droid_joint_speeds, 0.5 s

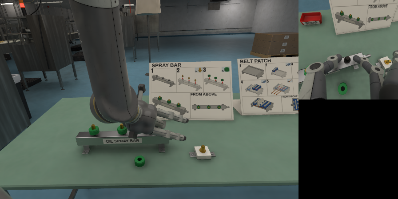R joints -6 31 4 141 16 -47 97, 582 90 114, 73 11 -67, 17 -99 2, 33, tips 0 -31 176, 30 125 157, 0 25 178, -30 125 157. Torso joints 837. Base. Camera 136 -179 458, 78 47 -42, 50 -86 -4

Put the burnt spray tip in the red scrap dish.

[-0.01, 0.01, 0.00, 0.00, 0.01, -0.01, 0.00, 0.86, 0.000, 0.014, 0.000, 0.000, 0.001, 0.001, 0.000, -0.004, 0.001, 0.000, 0.000, -0.001, 0.000, 0.000, 0.000, 0.000]
